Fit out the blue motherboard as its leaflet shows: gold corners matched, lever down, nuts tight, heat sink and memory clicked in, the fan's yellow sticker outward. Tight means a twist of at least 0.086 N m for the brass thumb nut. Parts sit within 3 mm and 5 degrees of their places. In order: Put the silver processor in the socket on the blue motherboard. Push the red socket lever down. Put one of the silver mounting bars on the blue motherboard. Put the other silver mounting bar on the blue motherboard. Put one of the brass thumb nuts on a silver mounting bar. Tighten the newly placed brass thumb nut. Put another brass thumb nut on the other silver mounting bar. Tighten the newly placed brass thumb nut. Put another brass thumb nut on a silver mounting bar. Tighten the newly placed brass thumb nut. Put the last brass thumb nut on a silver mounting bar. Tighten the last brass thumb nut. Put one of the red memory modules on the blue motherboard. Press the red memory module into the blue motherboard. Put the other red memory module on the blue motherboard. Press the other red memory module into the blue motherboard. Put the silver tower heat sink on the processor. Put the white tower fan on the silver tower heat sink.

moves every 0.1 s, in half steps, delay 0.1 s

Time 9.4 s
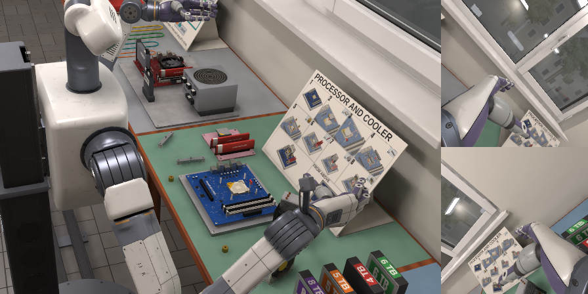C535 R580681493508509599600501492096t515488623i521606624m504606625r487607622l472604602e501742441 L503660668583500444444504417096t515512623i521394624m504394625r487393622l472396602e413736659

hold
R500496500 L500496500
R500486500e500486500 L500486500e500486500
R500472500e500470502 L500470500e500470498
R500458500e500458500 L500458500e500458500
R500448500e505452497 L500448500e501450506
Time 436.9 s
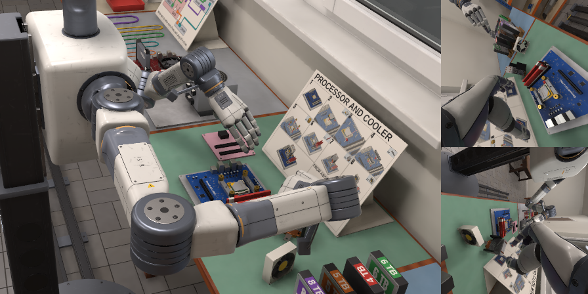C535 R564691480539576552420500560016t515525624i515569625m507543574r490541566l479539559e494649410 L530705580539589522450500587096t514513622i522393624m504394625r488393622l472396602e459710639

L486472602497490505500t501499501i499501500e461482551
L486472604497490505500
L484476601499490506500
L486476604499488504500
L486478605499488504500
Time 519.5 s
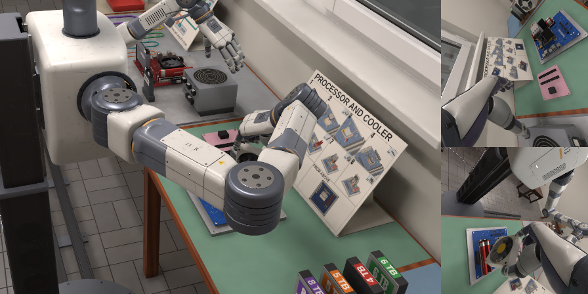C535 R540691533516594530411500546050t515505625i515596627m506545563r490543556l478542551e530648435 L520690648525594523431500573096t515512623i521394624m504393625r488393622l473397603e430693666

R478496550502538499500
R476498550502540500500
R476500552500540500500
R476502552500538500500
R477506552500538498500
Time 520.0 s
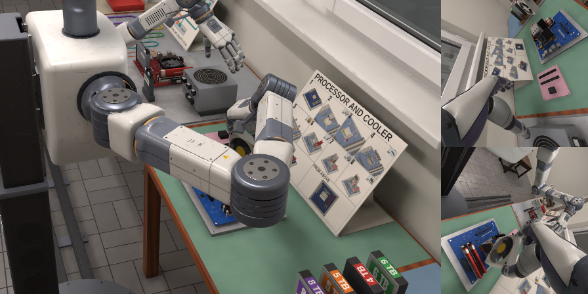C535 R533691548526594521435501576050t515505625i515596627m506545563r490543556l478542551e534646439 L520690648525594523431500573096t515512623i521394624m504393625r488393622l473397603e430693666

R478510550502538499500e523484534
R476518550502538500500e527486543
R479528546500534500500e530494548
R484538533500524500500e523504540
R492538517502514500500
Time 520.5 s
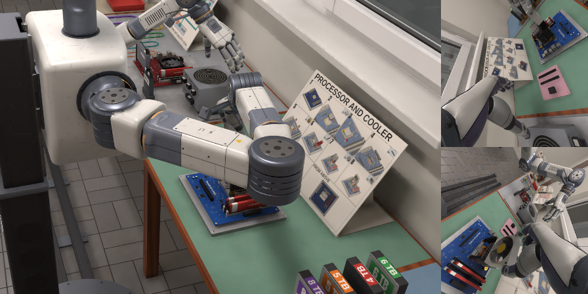C535 R529697558531594514457501590050t515505625i515596627m506545563r490543556l478542551e540644451 L520690648525594523431500573096t515512623i521394624m504393625r488393622l473397603e430693666

R497524503
hold
hold
R500500500
hold
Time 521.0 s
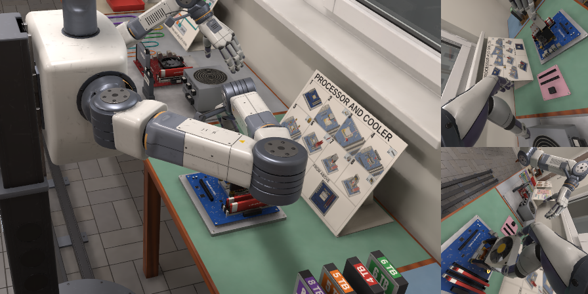C535 R528700559531594514460500591050t515505625i515596627m506545563r490543556l478542551e541646451 L520690648525594523431500573096t515512623i521394624m504393625r488393622l473397603e430693666

Ri500484502
R500500500
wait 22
R504506501
R506512501499498498500
R504514501
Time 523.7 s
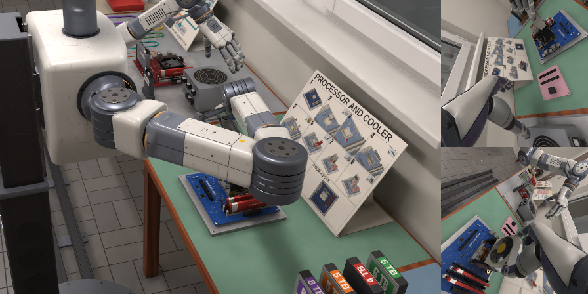C535 R529701559531594514459500591050t515505625i514596626m506545563r490543556l478542551e541646451 L520690648525594523431500573096t515512623i521394624m504393625r488393622l473397603e430693666

R502510500
R500510500
R500510500
Rt500522499i501485502
R500502500
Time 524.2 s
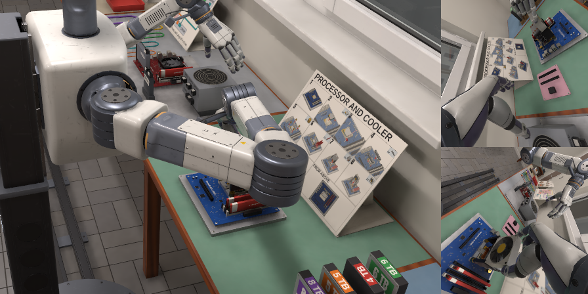C535 R529704559532594514459501591050t515505625i514596626m506545563r490543556l478542551e541648452 L520690648525594523431500573096t515512623i521394624m504393625r488393622l473397603e430693666

hold
hold
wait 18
Rt502521499
hold
hold
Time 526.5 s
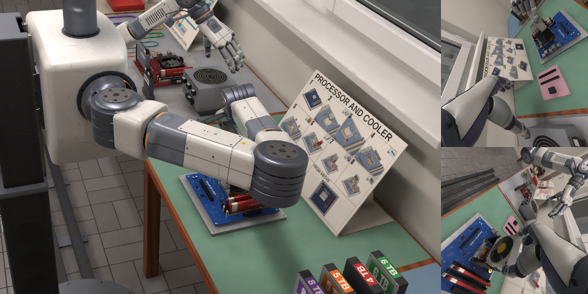C535 R529704559532594514459501591050t515505625i515596626m506545563r490543556l478542551e541648452 L520690648525594523431500573096t515512623i521394624m504393625r488393622l473397603e430693666

hold
hold
R500514500
R500530500
R500538498500502500500
R500536498e500518500
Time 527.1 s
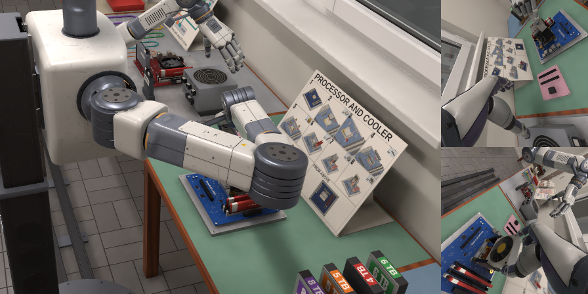C535 R529708559532594513459501591050t515505625i515596626m506545563r490543556l478542551e541651452 L520690648525594523431500573096t515512623i521394624m504393625r488393622l473397603e430693666

R500534500e500518498
R500532500e500524502
R500526500e499526498
R500520500e497528497
Re497516495
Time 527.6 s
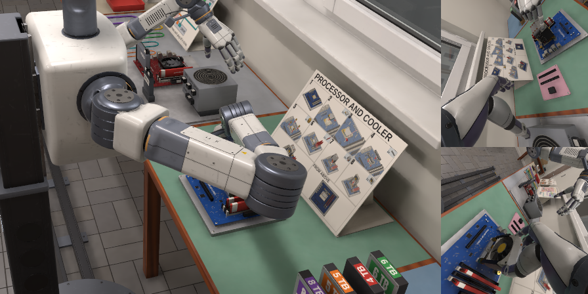C535 R529716559532594513460501591050t515505625i515596626m506545563r490543556l478542551e541657452 L520690648525594523431500573096t515512623i521394624m504393625r488393622l473397603e431693666

hold
hold
R500502500
hold
hold
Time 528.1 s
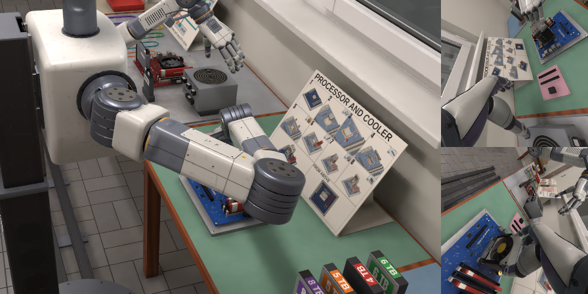C535 R529717559532594513460501591050t515505625i514596626m506545563r490543556l478542551e541658452 L520690648525594523431500573096t515512623i521394624m504393625r488393622l473397603e430693666

hold
Rt500513500i500490502
Rt500503500i500498500
Rt500498500i500501500
Rt500497500i500502499
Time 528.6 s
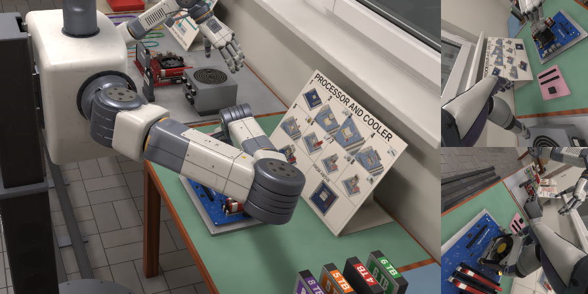C535 R529717559532594513460501591052t515504625i514598626m506545563r490543556l478542551e541658452 L520690648525594523431500573096t515512623i521394624m504393625r488393622l473397603e430693666

Rt500492500i501504499m500500501r500499501l500500501
Rt500484498i501504499m500499505r500498504l500498504
Rt500487498i502506498m500498507r500499503l501497504
Ri501507498m500499507r500498506l501499503
Ri500503499m500500506r500499504l500500502
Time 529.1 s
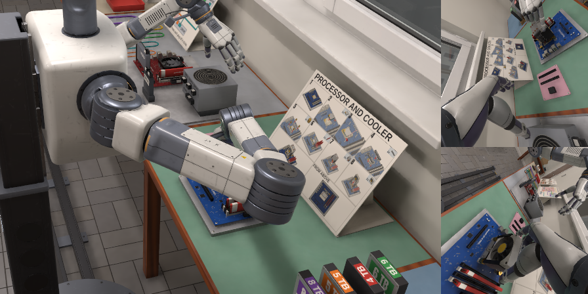C535 R529717559532594513460501591070t515488623i515604624m506543570r490541560l478540554e541658452 L520690648525594523431500573096t515512623i521394624m504393625r488393622l473397603e430693666

Ri500503499m500501504r500500504l500500502
Ri500501500r500500503
Rm500500501l500500502
Rm500500501r500500502
Rr500500501l501500502
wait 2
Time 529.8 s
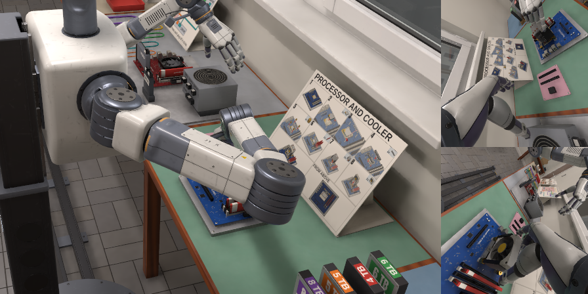C535 R529717559532594513460501591072t515488623i515606624m506544574r490541566l479540559e541658452 L520690648525594523431500573096t515512623i521394624m504393625r488393622l473397603e430693666

Rl500500501
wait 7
R500496500
R500488500
R500476500
R500464500
R500458500e501476494
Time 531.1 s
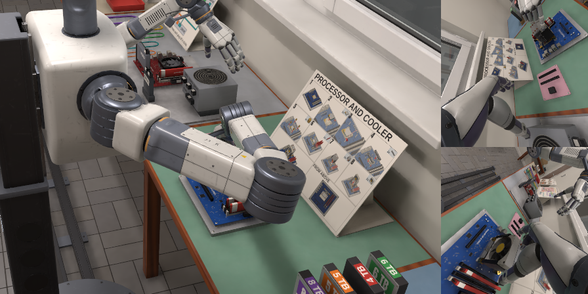C535 R529712559532594513459501591072t515488623i515606624m506544574r490541566l479540559e541656452 L520690648525594523431500573096t515512623i521394624m504393625r488393622l473397603e430693666

R500460500e501476496
R500468500e500480498 Le505504497
R500482500e501486496
hold
hold
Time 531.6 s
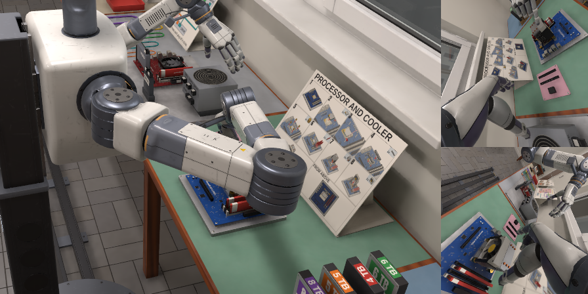C535 R529706559532594513460501591072t515488623i515606624m506544574r490541566l479540559e541651451 L520690648525594523431500573096t515512623i521394624m504393625r488393622l473397603e431694665

hold
hold
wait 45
R508486485502498499500
R516472465503494497500
R525468438504490493500
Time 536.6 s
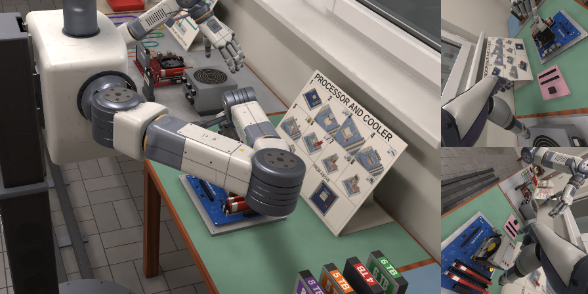C535 R531703556533593515458500591072t515488623i515606624m506544574r490541566l479540559e538650447 L520690648525594523431500573096t515512623i521394624m504393625r488393622l473397603e431694665

R534472418504486491500
R538476408504482491500
R540480409506482491500
R540484407506482491500
R540486407506482491500
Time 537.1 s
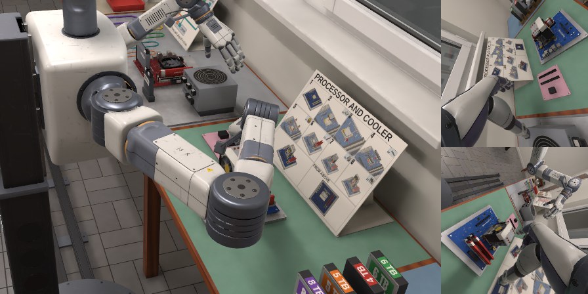C535 R541697533538589525445500584072t515488623i515606624m506544574r490541566l479540559e518649424 L520690648525594523431500573096t515512623i521394624m504393625r488393622l473397603e431694665

R541486405507482489500
R541488405507482489500
R540490407506482491500
R543492405506482491500
R543492405506482491500
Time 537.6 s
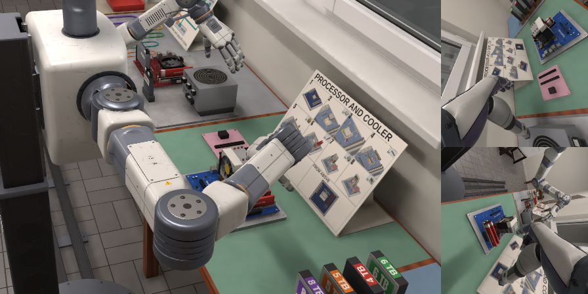C535 R551693508540583537433500574072t515488623i515606624m506544574r490541566l479540559e500649412 L520690648525594523431500573096t515512623i521394624m504393625r488393622l473397603e431694665

R540492407506482491500
R540492407508482492500e478504489
R539494411508482494500e489506493
R534494424506484493500e497504497
R525496444503488495500e502500500
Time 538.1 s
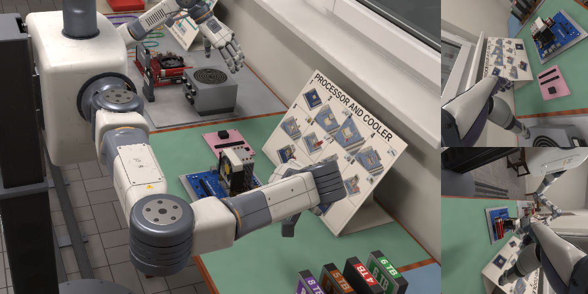C535 R561691485539577550422500562072t515488623i515606624m506544574r490541566l479540559e493649410 L520690648525594523431500573096t515512623i521394624m504393625r488393622l473397603e431694665

R515500473e504500501
R506500491500498500500e504500501
Re502500500
hold
hold
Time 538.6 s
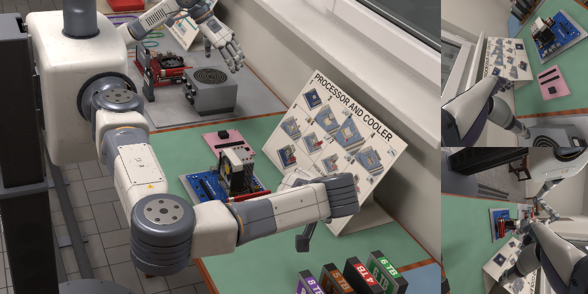C535 R563690482539576552420500560072t515488623i515606624m506544574r490541566l479540559e494649410 L520690648525594523431500573096t515512623i521394624m504393625r488393622l473397603e431694665

hold
hold
hold
hold
hold
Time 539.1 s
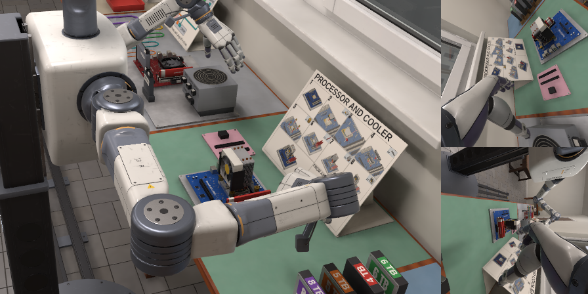C535 R563690482539577551420500560072t515488623i515606624m506544574r490541566l479540559e494649410 L520690648525594523431500573096t515512623i521394624m504393625r488393622l473397603e431694665

hold
hold
hold
hold
hold
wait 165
done
